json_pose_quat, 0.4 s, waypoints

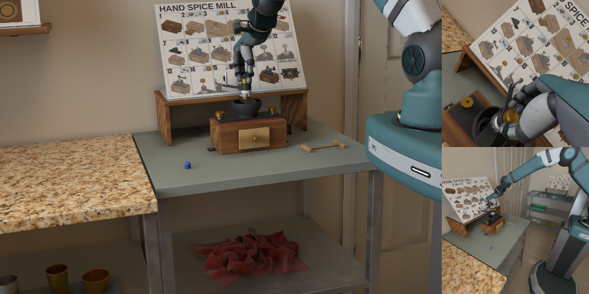R 179 -675 1035, 0 -1 -100, 15 -99 1, 29, tips 16 24 124, 21 68 125, 4 68 125. Base. Camera 605 750 1273, -23 -93 -28, -97 25 -5
{"arm": {"position": [0.179, -0.675, 1.035], "rotation": [0.004, 0.997, 0.076, 0.000], "gripper": 0.029, "thumb": [0.016, 0.024, 0.124], "index": [0.021, 0.068, 0.125], "middle": [0.004, 0.068, 0.125]}, "base": [0.000, 0.000, 0.000]}

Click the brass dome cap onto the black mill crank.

{"arm": {"position": [0.179, -0.674, 1.039], "gripper": 0.035, "thumb": [0.016, 0.021, 0.124], "index": [0.021, 0.072, 0.125], "middle": [0.004, 0.072, 0.125]}}
